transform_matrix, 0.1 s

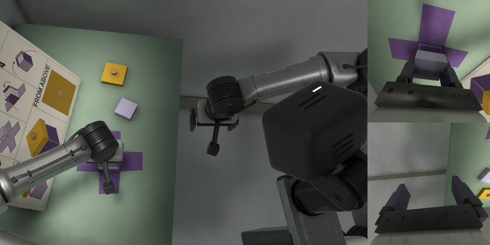R 408 8 932, 0 0 -100, 13 99 0, 94. L 376 299 830, 0 -1 -100, 13 99 -1, 53. Base. Camera 143 210 1740, 32 -15 -94, -16 -98 10
right matrix: -0.992 0.130 -0.002 0.408 0.130 0.992 -0.002 0.008 0.002 -0.002 -1.000 0.932; gripper: 0.094
left matrix: -0.991 0.132 0.001 0.376 0.132 0.991 -0.008 0.299 -0.002 -0.008 -1.000 0.830; gripper: 0.053
base: 0.000 0.000 0.000

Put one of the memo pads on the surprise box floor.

right matrix: -0.992 0.130 -0.002 0.408 0.130 0.991 -0.002 0.008 0.002 -0.002 -1.000 0.932
left matrix: -0.991 0.132 0.000 0.377 0.132 0.991 -0.001 0.298 0.000 -0.001 -1.000 0.826; gripper: 0.047
